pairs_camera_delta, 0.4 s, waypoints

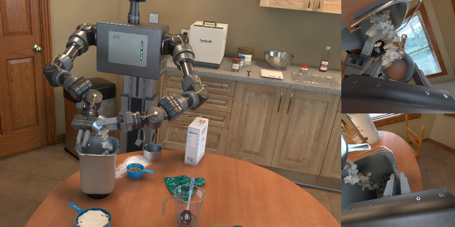R -353 124 1383, -13 86 -49, -99 -11 7, 12. L -264 47 1317, -97 15 -19, 14 -31 -94, 73. Camera 868, 8 -92 -38

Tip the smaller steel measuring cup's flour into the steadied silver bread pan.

R: position x=+0 y=+0 z=+0 rotation rx=+0.0 ry=-0.4 rz=+0.2 grip=-12 | L: position x=+7 y=-1 z=-3 rotation rx=+4.4 ry=-0.9 rz=+14.4 grip=-9
